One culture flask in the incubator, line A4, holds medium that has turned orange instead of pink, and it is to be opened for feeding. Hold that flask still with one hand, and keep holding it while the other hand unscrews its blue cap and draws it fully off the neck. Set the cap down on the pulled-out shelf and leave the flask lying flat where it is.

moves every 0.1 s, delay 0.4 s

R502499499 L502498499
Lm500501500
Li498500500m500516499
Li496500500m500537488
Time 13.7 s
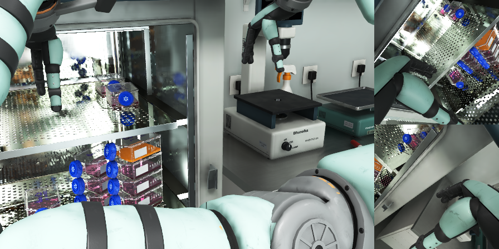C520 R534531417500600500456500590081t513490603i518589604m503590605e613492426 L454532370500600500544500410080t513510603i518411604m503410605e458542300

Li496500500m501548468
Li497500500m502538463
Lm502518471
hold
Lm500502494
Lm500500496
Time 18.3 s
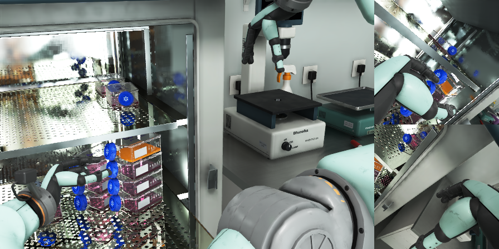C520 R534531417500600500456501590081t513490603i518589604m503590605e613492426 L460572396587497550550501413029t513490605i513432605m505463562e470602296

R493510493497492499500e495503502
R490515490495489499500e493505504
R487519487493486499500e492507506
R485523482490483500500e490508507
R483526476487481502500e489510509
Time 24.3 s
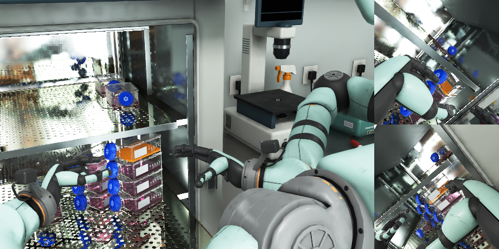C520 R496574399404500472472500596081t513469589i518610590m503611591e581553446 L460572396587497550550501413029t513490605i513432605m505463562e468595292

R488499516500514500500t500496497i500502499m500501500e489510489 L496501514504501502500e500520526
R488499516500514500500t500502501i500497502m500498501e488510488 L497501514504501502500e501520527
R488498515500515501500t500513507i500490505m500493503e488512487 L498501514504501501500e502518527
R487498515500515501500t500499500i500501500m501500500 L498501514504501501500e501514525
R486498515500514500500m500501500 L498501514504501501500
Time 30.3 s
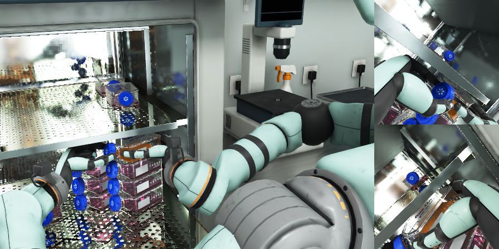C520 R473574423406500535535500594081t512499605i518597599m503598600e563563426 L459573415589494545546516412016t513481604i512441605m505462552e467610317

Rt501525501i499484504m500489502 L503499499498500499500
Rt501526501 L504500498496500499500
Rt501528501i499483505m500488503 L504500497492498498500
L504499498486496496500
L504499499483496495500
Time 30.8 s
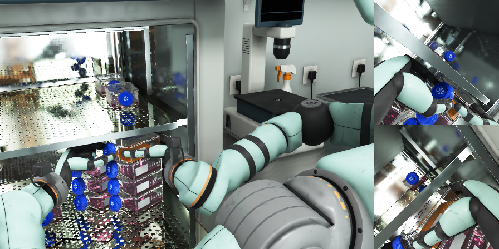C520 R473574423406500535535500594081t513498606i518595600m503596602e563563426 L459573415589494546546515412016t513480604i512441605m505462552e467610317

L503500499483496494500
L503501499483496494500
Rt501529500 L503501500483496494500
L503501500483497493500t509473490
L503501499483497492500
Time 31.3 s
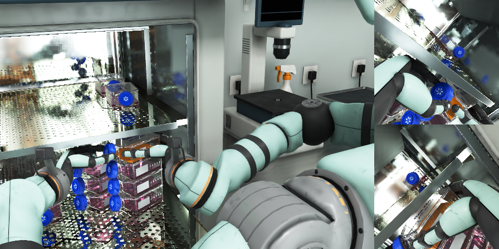C520 R473574422406500535535500594081t512498606i517595601m503596602e564563426 L459573414586498551551494414015t509479604i512440605m505462552e463601310

L503502499483496492500t513473491
L503502499483496492500
L503502499488498495500
Lt512472490
L503500500498500499500
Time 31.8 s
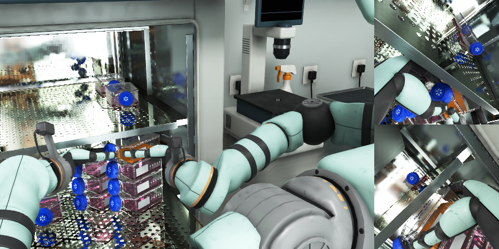C520 R473574422406500534534500594081t512498605i517595601m503596602e564563426 L459573414582503557554463424014t505479603i514441605m505462552e457583303

hold
Lt501471490i505528489
Lt500475492i504524491
Lt500489498i502511498
Lt500501500i499500500
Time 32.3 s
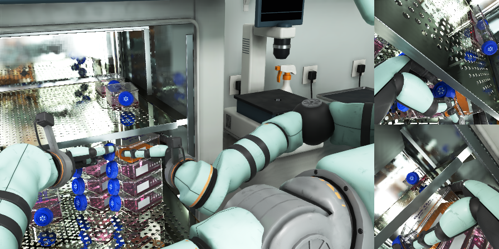C520 R473574422406500534534500594081t513498606i517595601m503596602e564563426 L459574414581506559553450432016t517481604i512441605m505462552e455573301

L502498500504501502500t500501500i500499500
L501497500508503505500t500502500i500499500
L501497500512504507500t500502500i500499500
L502498500516504508500t500505500i500497500
Rt500530500i500484504m501489501 L502499500518504508500t498509500i501492500m500501504
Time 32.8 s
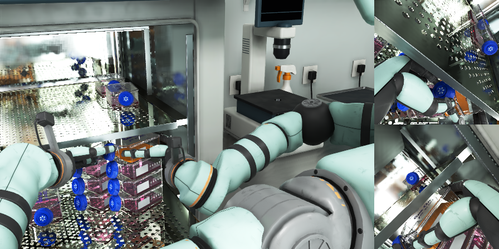C520 R473574423406500535535500594081t513498606i517595601m503596602e564563426 L459574414581506559554451431018t517482605i512439605m505462552e455572301

L502499500519504508500t497507500i501491500m500502506
L502499500519505507500t497504500i501495500m500501507
L501499500518505507500i501500500m500500505
L501499501516504506500t498500500m500499504
L502499501513503504500i500502500m500500503
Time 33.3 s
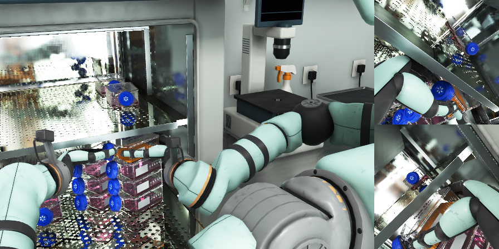C520 R473574423406500535535500594081t513498606i517595601m503596602e563563426 L459573414584502554553479418027t516488605i512433605m505463554e458589304

L502499500508502502500m500500502
L502498499503501501500
hold
L501498499
Lt500498500i500502500
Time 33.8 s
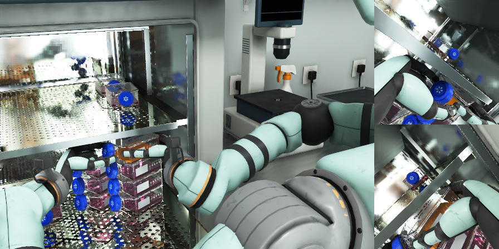C520 R473574423406500535535500594081t513498606i518595601m504596602e563563426 L459574414588496547547509412030t513490605i513431605m505464562e465607314

L500498499t500493500i500507500
L499498499t500488500i500512500
L499498499498499499500t500489500i500512500
L501499499497499499500t500498499i500502499
L502499499493498498500t500495498i501507498m500500498
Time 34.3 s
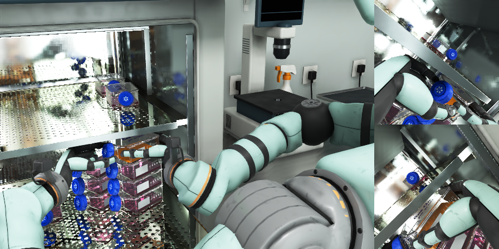C520 R473574423406500535535500594081t512498606i518595601m504596602e563563426 L459573414588496547547511412029t513490605i513432605m505464562e466608315

L502498499488497496500t501489497i502513496m500500497
L502498498485496495500t501487497i502514497
L502498498484496495500t502485497i502516496m500500497
L502498499485496494500m500500497
Rt501531500m500490502 L501498499485496494500
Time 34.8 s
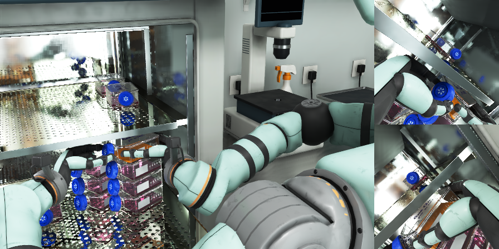C520 R473574423406500535535500594081t513498606i518595601m504596602e563563426 L458574414587497549549502413018t512482604i513439605m505463561e464605313

L501498499485497494500m500500497
L502498499486497493500
L502498498486496493500
L502497499486496493500m500500498
L501498499491498495500
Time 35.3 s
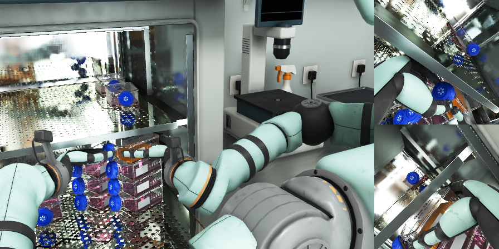C520 R473574422406500535535500594081t513498606i518595601m503596602e563563426 L458573414583503555554472421016t512481604i513440605m505463557e458589304

L501498499
hold
Lt503485496m500499499
Lt503487497i501513497
Lt501495499i500505499
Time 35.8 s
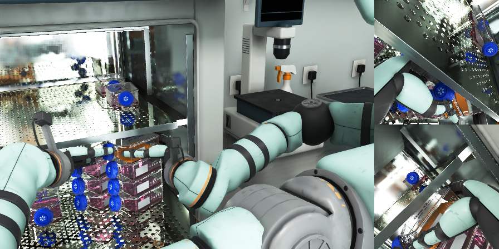C520 R473574423406500535535500594081t513498606i518595601m503596602e563563426 L458573414581505559553450432016t512481604i513440605m505463554e455573301

L501498499t500501500i500499500m500501501
L500498499504501503500i500499500m500501501
L501498499508502505500t500502500i500499500
L501498500512503506500t500502500i500498500
L501498500516504508500t499505500i500496500
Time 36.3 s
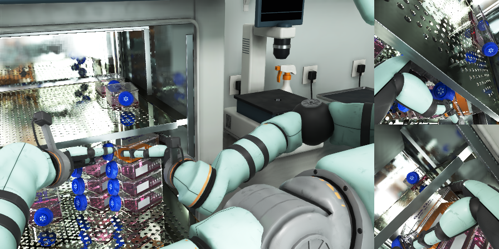C520 R473574423406500535535500594081t513498606i518595601m503596602e563563426 L458573414581505559553450432017t512481604i513439605m505462553e455573301

L501499500518504509500t500506500i500493500m500500504
L502499500518504508500i500495500m500500505
L502499500518505507500m500501506
Rt501532500i500485504 L502499500518505507500m500500505
L501499501517504506500
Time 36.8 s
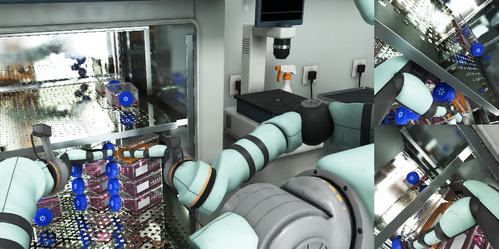C520 R473574423406500535535500594081t513498606i518595601m503596602e563563426 L458573414583503555554472421023t512485604i513435605m505463554e457584303

L502499501514504504500m500499502
L502499500508503502500
Lt500501500m500500501
hold
hold
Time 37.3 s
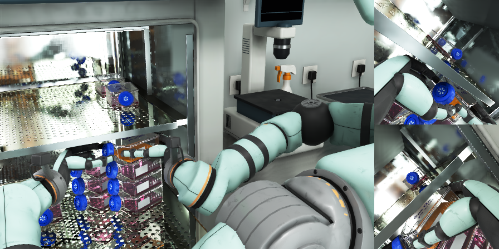C520 R473574423406500535535500594081t513499606i518595600m503596602e563563426 L458573414588496548548506413029t512489604i513432605m505464561e464605313

L502498499500499500500t500495500i499505500
L502497499499499500500t500489500i499510500
L502497499498499500500t501488500i500512500
L502498500496499499500t500498500i500502500
L502498499492498497500t501497499i501505499m500500499
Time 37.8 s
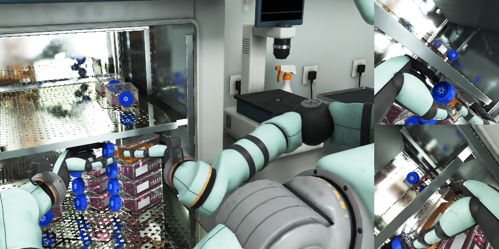C520 R473574423406500535535500594081t513499606i518595600m503596602e563563426 L458574414588495546547510412029t512490604i513432605m505464562e466608316

L502498499487496496500t501491498i502510498m500500497
L502498499485496495500t501487497i502514497
L502498498485496495500m500500497
L502498499485496495500t502485497i501516496m500500497
L502498499485496494500
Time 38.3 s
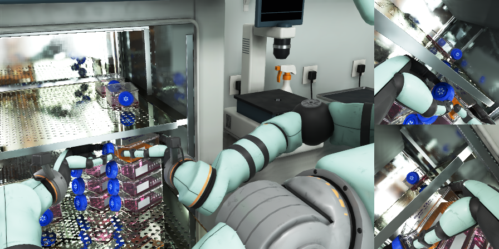C520 R473574423406500535535500594081t513499606i518595600m503596602e563563426 L458573414587497550550500413018t513482604i513439605m505464562e464605313

L502498499486497493500m500500497
L502498499486497493500
L502498499486497493500
L502498499487497493500t502485496m500500498
L502498499492498496500
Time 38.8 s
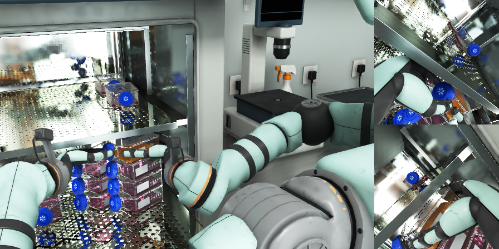C520 R473574422406500535535500594081t513499606i518595600m503596602e563563426 L458573414583503556555474420016t512480604i513440605m505464558e458588304

L502498499497499499500
Lm500499498
hold
Lt501489497i501512497
L501498499t500496499i500504499m500501501
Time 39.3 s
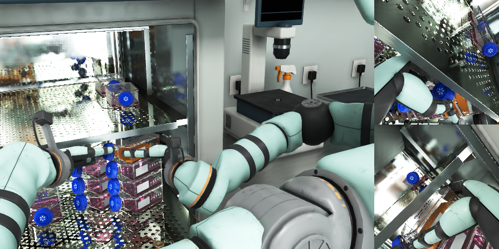C520 R473574422406500535535500594081t513499606i518595600m503596602e563563426 L458573414580506559554450432016t513480604i513440605m505464555e455573301

L501498499501501501500t500501500i500499500
L501498499505501503500t500501500i500499500
L501498500509502505500t500502500i500499500
L501498500513503507500t500502500i500498500
L501499500516504508500t500507500i500495500m500500501
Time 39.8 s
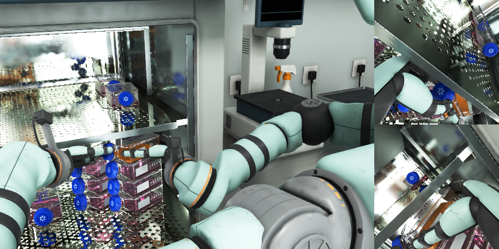C520 R473574422406500535535500594081t513499606i518595600m503596602e563563426 L458573414580506559554450432017t513481604i513439605m505463553e455572301

L501499500518505508500t500507500i500493500m500500505
L502499500518505508500i500495500
L502499500518504508500i500498500m500500505
L502499500518504507500m500500504
L501499500516504505500
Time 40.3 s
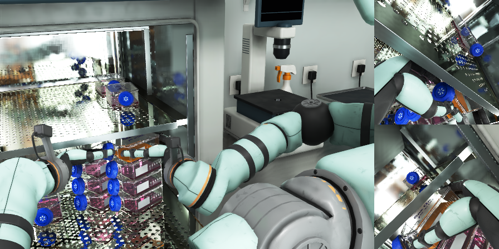C520 R473574423406500535535500594081t513499606i518595600m503596602e563563426 L458573414582503556555469422021t513484604i513436605m506464554e457585303

L501499500513504504500
L502498500507502502500m500499501
hold
hold
Ri499485504m501490501
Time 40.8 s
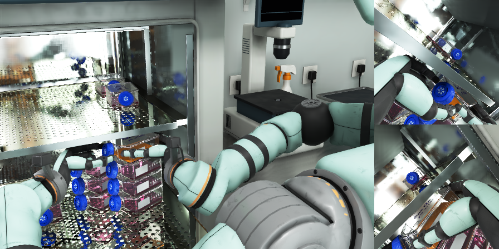C520 R473574423406500535535500594081t513499606i518595600m503596602e563563426 L458573414587497549549507413029t513490604i513432605m506464561e464605313

Lt500497500i500503500
L501499500500501500500t500491500i500508500
Lt500488500i500512500
Lt500497500i500504500
L502498499499500500500t501496499i501504499m500500499
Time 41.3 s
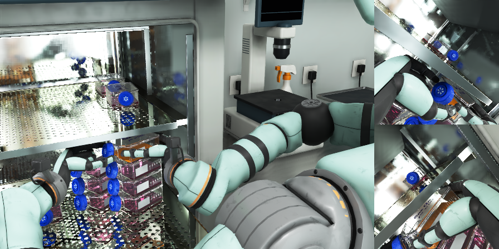C520 R473574422406500535535500594081t513499606i518596600m504597601e563563426 L458573414588496548548510413029t513490604i513432605m505463562e466608315

Lt501492498i502510497m500500497
L502498499497499499500t501486497i502515496
L502498499492498498500m500500497
L502498499488496496500t501486497i501515497m500500497
L502498498485496495500
